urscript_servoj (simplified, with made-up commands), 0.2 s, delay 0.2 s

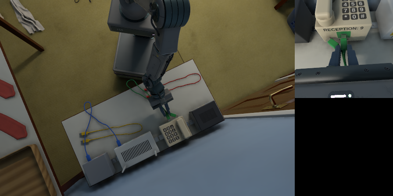R joints -39 44 -21 125 -29 -41 -155, 569 240 902, 60 44 -66, 60 -80 1, 15. Torso joints 573. Camera 629 156 1938, -12 -2 -99, -15 99 0
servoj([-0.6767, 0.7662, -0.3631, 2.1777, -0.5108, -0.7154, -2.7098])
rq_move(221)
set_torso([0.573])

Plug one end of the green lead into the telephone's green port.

servoj([-0.6762, 0.7619, -0.3610, 2.1635, -0.5187, -0.6986, -2.6990])
rq_move(254)
